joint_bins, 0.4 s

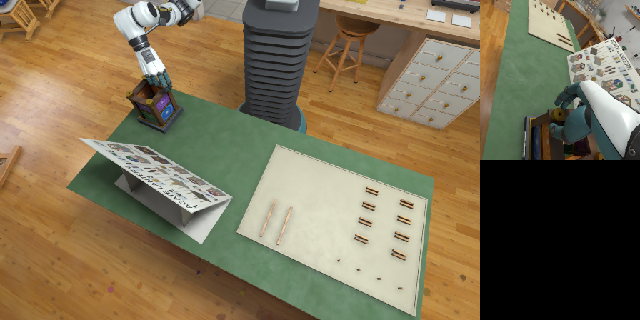R joints 27 46 100 72 -90 -32, 494 -376 170, 0 0 -100, 69 72 0, 35, tips 15 22 124, 24 72 125, 6 72 125, -10 40 66, -21 39 59. Torso joints 352. Base. Camera 1091 93 823, -45 -14 -88, -23 97 -4

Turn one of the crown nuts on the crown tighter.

130 126 127 126 127 127 62 128 133 128 128 122 128 128 122 128 128 128 128 128 128 128 128 128 128 128
